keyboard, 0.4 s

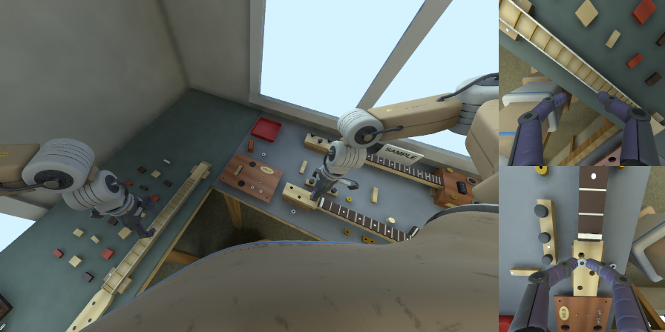R 240 570 247, 0 100 0, -46 0 -89, 9, tips 0 -13 146, 0 13 146. L -312 545 140, 0 100 0, -25 0 97, 47, tips 0 32 146, 0 -32 146. Base. Head -14 57. Camera 647, 0 84 54, 100 0 0

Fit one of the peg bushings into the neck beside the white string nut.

R> f11 w1 x9
